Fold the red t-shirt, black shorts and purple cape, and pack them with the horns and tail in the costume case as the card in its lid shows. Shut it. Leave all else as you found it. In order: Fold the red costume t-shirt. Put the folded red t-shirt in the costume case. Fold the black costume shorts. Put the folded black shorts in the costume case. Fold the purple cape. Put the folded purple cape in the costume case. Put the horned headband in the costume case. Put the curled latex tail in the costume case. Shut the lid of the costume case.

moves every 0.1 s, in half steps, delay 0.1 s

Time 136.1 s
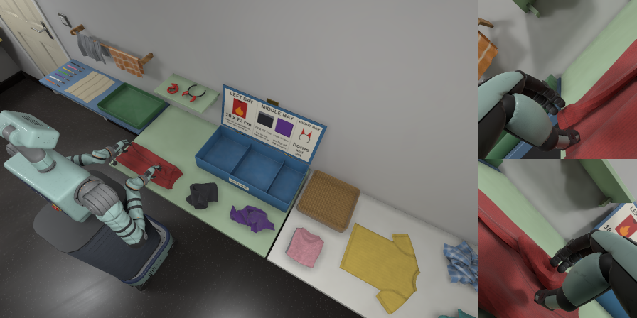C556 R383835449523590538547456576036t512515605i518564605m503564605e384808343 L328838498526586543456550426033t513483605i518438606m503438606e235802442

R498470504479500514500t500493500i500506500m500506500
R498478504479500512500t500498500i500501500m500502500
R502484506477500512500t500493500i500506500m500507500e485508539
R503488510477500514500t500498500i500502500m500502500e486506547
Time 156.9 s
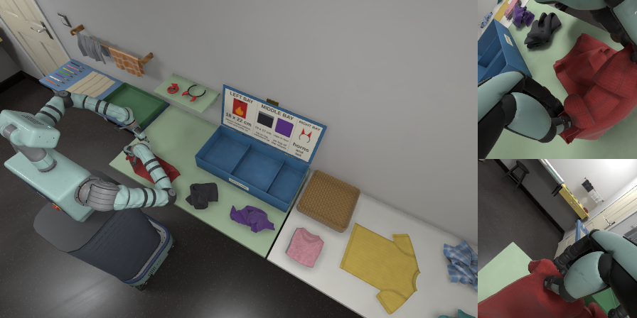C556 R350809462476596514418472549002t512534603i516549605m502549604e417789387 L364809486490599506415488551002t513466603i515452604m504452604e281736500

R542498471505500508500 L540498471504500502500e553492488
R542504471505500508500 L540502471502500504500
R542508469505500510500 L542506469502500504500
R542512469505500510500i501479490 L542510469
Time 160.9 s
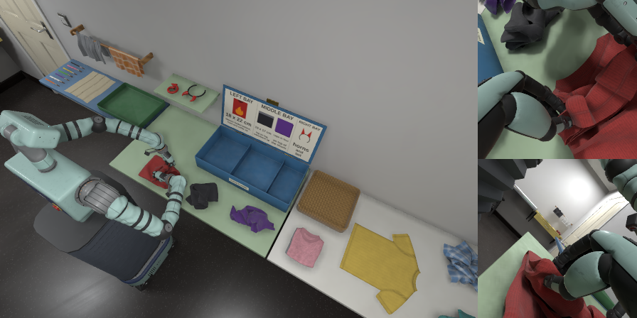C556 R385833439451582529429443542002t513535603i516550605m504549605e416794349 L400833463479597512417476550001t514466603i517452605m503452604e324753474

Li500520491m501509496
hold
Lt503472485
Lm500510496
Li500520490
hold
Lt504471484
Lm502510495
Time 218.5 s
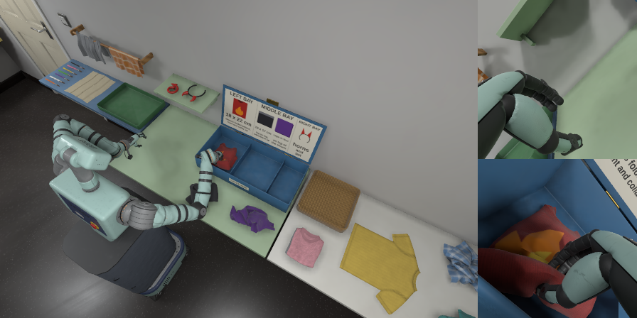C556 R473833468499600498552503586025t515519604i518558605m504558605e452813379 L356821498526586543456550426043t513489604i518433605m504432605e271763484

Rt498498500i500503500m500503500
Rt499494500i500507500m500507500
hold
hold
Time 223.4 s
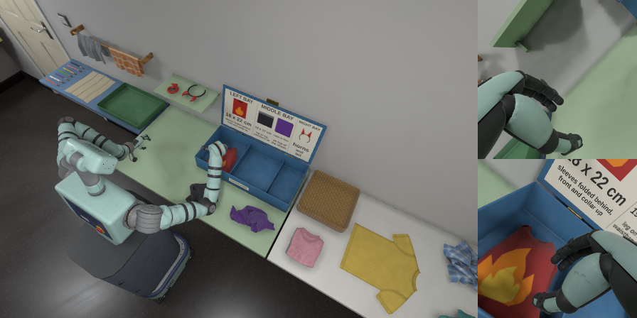C556 R479806461481598502551508586043t513512604i518567605m503567605e465803381 L365821493526586543456550426043t513489604i518433605m504432605e279763480

R477496512 B500486500
R475496514 B500486500
R473496514 B500485500
R473496514 B500485499
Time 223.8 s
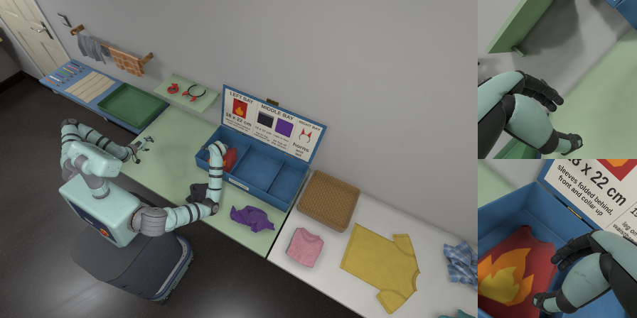C556 R479806462481598502551508586043t513512604i518567605m503567605e468803381 L370821490526586543456550426043t513489604i518433605m504432605e284763476

R473498512 B500484499
R471498514 B500484500
R471496514 B500484501
R471496514 B500484500
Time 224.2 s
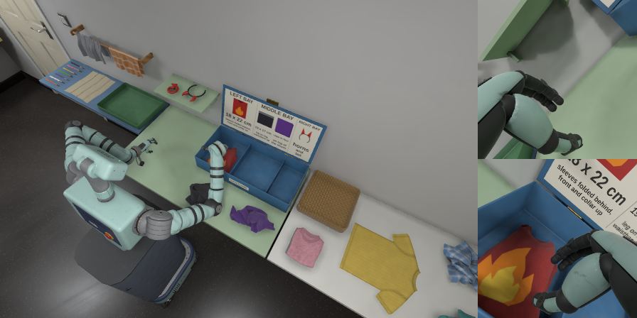C556 R479806461481598502551508586043t513512604i518567605m503567605e472804380 L376821486526586543456550426043t513489604i518433605m504432605e290763473

R471496516 B500483500
R471498516 B500483500
R471498514 B500483500
R471496514 B500483500
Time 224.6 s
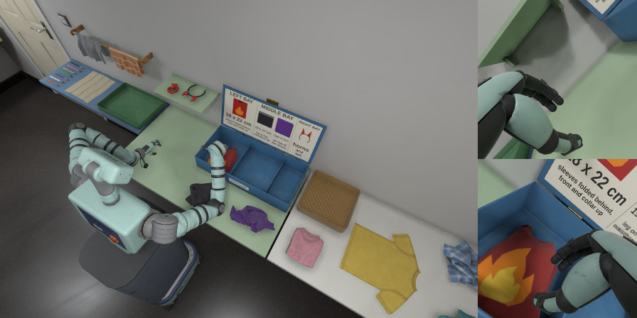C556 R479806462481598502551508586043t513512604i518567605m503567605e476803379 L383821482526586543456550426043t513489604i518433605m504432605e296763469

R471496514 B500483500
R473496514 B501484500
R473496514 B501484500
R473498516 B500485499
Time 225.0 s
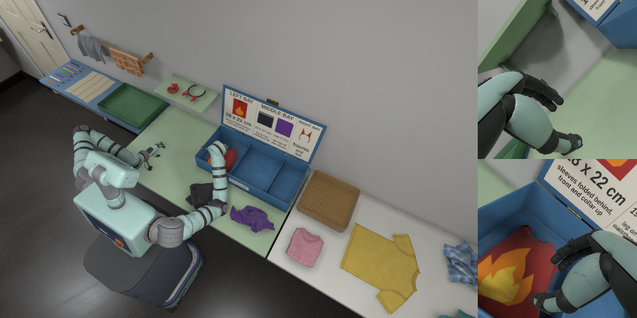C556 R480806462481598502551508586043t513512604i518567605m503567605e480803379 L389821478526586543456550426043t513489604i518433605m504432605e303763465

R473498514 B500485499
R473496510 B500485500
R475496510 B500486501
R477496510 B500487500
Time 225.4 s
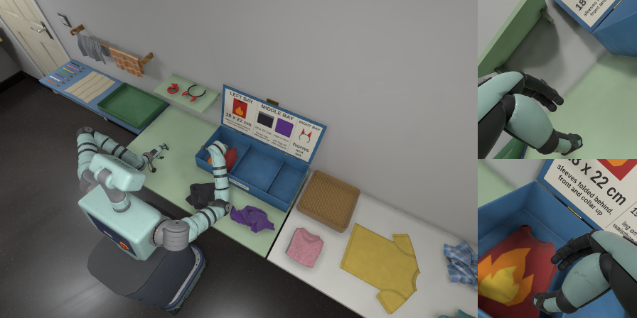C556 R479806462481598502551508586043t513512604i518567605m503567605e483802379 L395821475526586543456550426043t513489604i518433605m504432605e310763461

R477496512 B500487500
R479496510 B500488500
R481496509 B500489500
R481496509 B500490500
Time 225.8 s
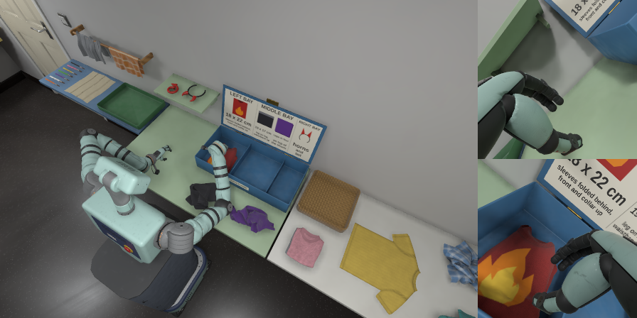C556 R479806462481598502551508586043t513512604i518567605m503567605e485801379 L400821472526586543456550426043t513489604i518433605m504432605e314763459

R483496507 B500491500
R486498505 B500491500
R486498505 B500492500
R488496503 B500493500
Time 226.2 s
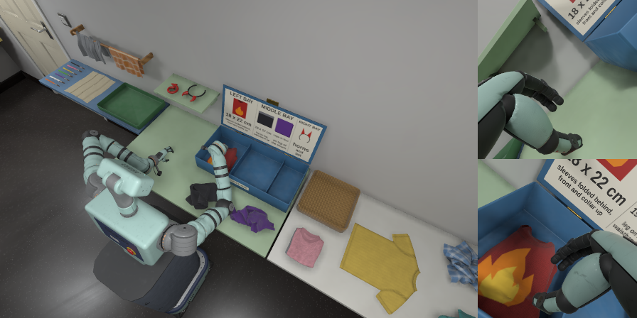C556 R479806462481598502551508585043t513512604i518567605m503567605e487801378 L403821470526586543456550426043t513489604i518433605m504432605e317763457

R492496503 B500495500
R492496503 B500496500
R492496501 B500497500
B500498500
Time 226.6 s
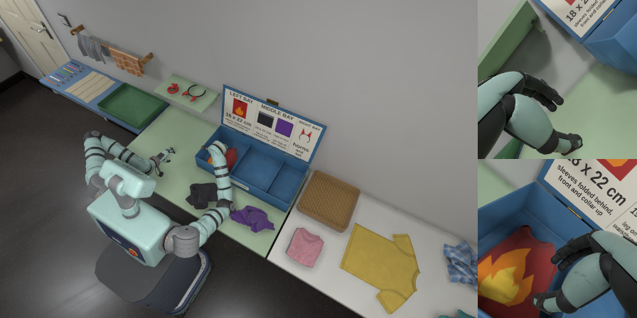C556 R479806462481598502551508586043t513512604i518567605m503567605e488800378 L405821469526586543456550426043t513489604i518433605m504432605e319763456

R498498498
hold
hold
hold
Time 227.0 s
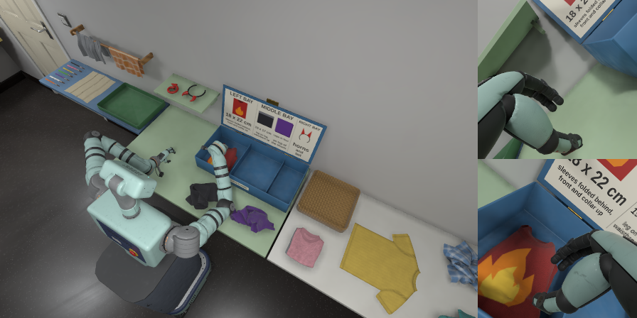C556 R479806462481598502551508586043t513512604i518567605m503567605e488800378 L405821469526586543456550426043t513489604i518433605m504432605e320763455

R493496483498496498500
R486496469496492498500
R481498454494488498500
R476498444492484495500
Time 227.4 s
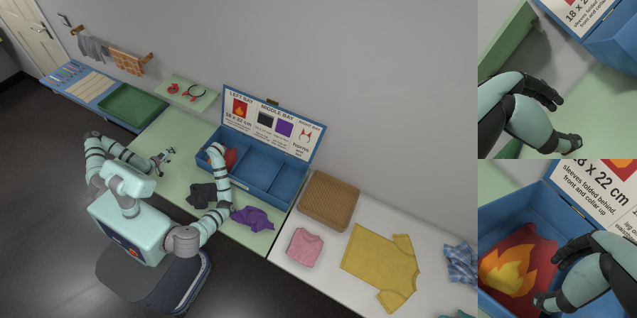C556 R477806457482598500548509587043t513512604i518567605m503567605e488802377 L405821469526586543456550426043t513489604i518433605m504432605e320763455

R472500442490482495500
R472500444490482495500
R474500448490484495500e513504485
R476500450490484495500e535488483
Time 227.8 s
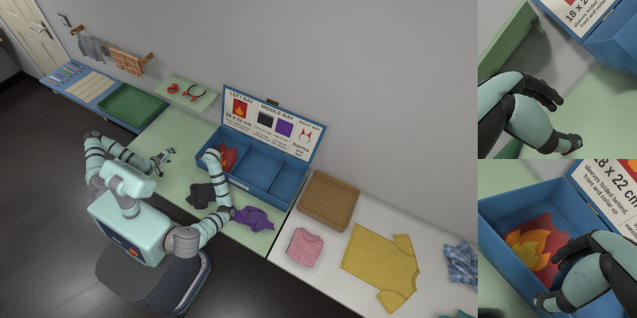C556 R471806445487599492536512592043t513512604i518567605m503567605e488806373 L405821469526586543456550426043t513489604i518433605m504432605e320763455

R476502450490482497500e546478481
R476506450488482497500e546474481
R474514450488482497500e544474479
R472526452488480499500e530488478
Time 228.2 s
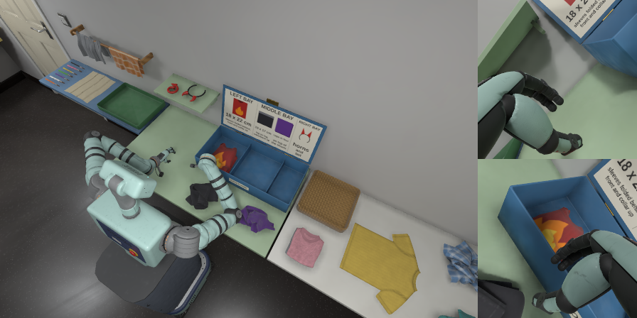C556 R466808435492598484525518595043t513512604i518567605m503567605e497803369 L405821469526586543456550426043t513489604i518433605m504432605e320763455

R475538454488480499500e510512477
R477546458490484497500e496528476
R482548469494488498500e486538477
R489548481496494500500e480542476
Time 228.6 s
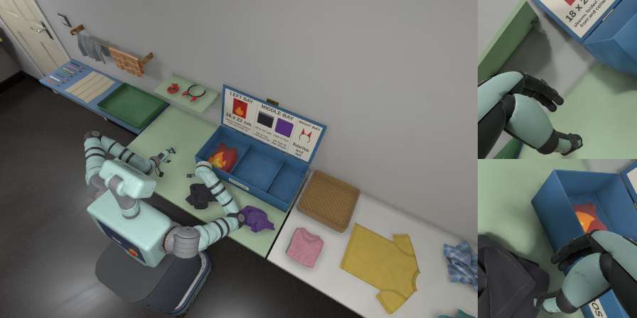C556 R461818425497597476512524596043t513512604i518567605m503567605e500804363 L405821469526586543456550426043t513489604i518433605m504432605e320763455

R495542490
R498530494
R500514496
R500502498
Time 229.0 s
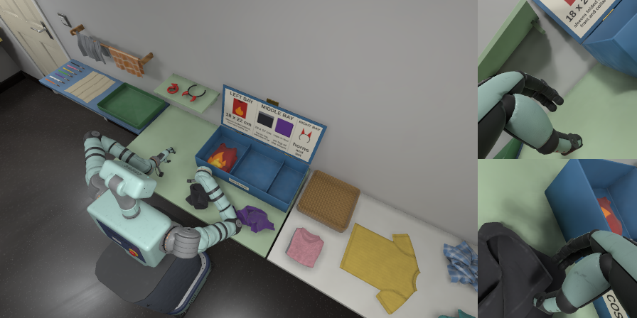C556 R460826423497597474511526596043t513512604i518567605m503567605e497812359 L405821469526586543456550426043t513489604i518433605m504432605e320763455

hold
hold
R500502498
R500508498
R500512498498498500500
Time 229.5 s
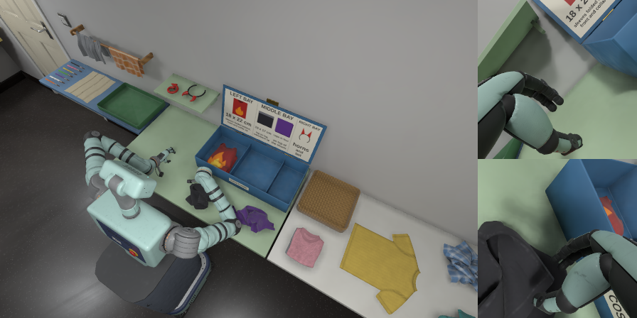C556 R460827424497597474511526596043t513512604i518567605m503567605e496812358 L405821469526586543456550426043t513489604i518433605m504432605e320763455

R500516498
R500518498498500502500
R500518498
R500518500498500500500e486514495
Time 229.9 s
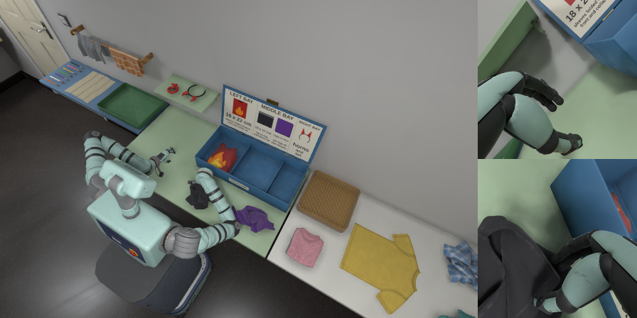C556 R460832424497596472510528596043t513512604i518567605m503567605e494815356 L405821469526586543456550426043t513489604i518433605m504432605e320763455

R500518500
R500514498498500500500
R500508498
R500502498
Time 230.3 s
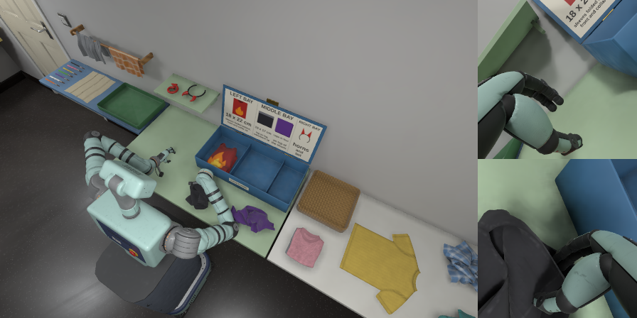C556 R460835424497596471510529595043t513512604i518567605m503567605e493817356 L405821469526586543456550426043t513489604i518433605m504432605e320763455

hold
R500498498
hold
Rt500503500i500497500m500497500
Rt500508499i500495499
Rt501515498i499490499m500495499
Rt501519496i499488498m500494498
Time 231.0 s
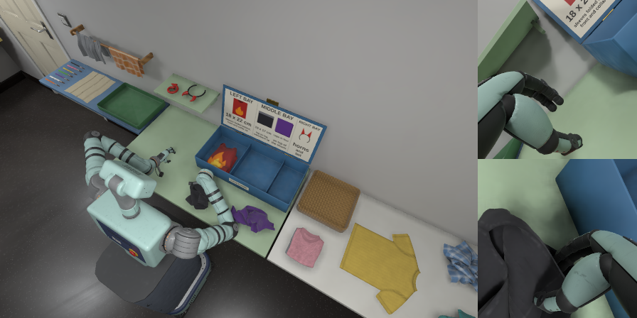C556 R460836424497596471510529595038t513514604i518565605m503565605e493817355 L405821469526586543456550426043t513489604i518433605m504432605e320763455

Rt501516496i499489498m500493498
Rm500494499
Rt500505499i500495499m500495500
Rm500496500
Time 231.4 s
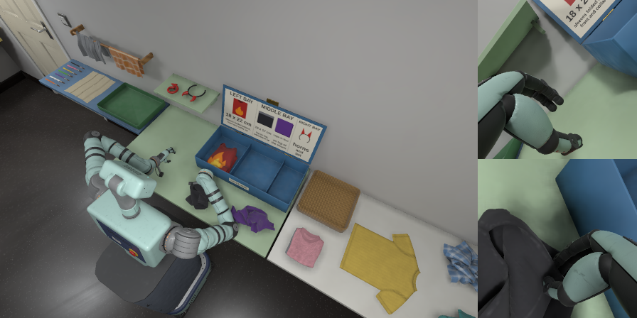C556 R460836424497596471510529595009t514533600i517552603m504558603e492817355 L405821469526586543456550426043t513489604i518433605m504432605e320763455

Rt500504500i500496500m500496500
Rt501509497i500493498m500494499
Rt501512495i500491497m500494498
Rt502515493i500488495m500493498
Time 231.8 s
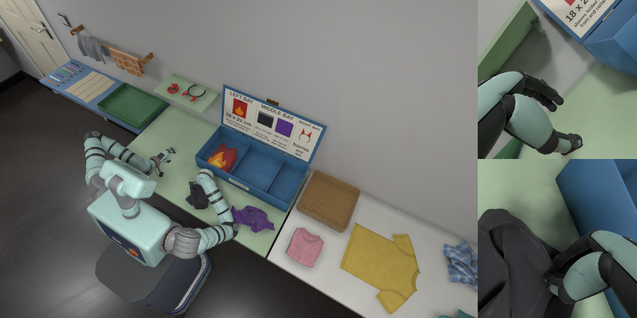C556 R460836424497596471510529595002t514536600i517549603m504553603e493817355 L405821469526586543456550426043t513489604i518433605m504432605e320763455

Rt502516492i500487495m500494498
Rt502518491i499485494m500494498
Rt502519491i499484494m500494499
Rt502520490m501494498
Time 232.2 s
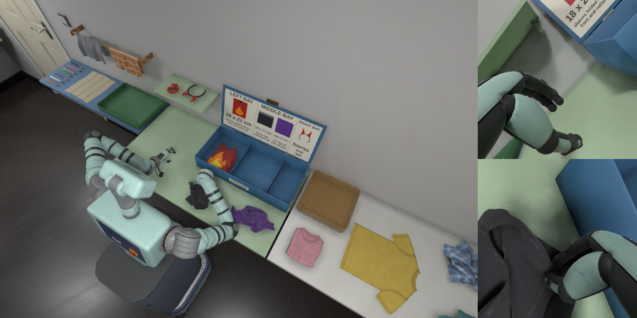C556 R460836424497596471510529595000t514537601i516549604m503548602e493817355 L405821469526586543456550426043t513489604i518433605m504432605e320763455

Ri501483493m501493498
Rt502521489i499482492
Rm500492497
Rt501521488
